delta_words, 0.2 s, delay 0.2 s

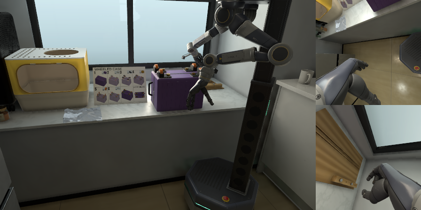R 408 472 1965, 62 79 -3, 5 0 100, 17, tips 15 25 124, 15 69 125, 6 44 75, -10 40 66, -22 39 60. L 244 467 1042, 24 86 -45, 79 -44 -42, 96, tips 15 12 123, 21 -106 124, 4 -106 125, -13 -107 122, -28 -104 102. Base. Camera 1392, 1 41 91, 100 -3 0

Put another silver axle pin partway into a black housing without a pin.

R right 37 down 32 away 18 ccw 21 tipright 3 open 1t500500500i499501500m500500500r500501499l500500500 L up 1 B500500500
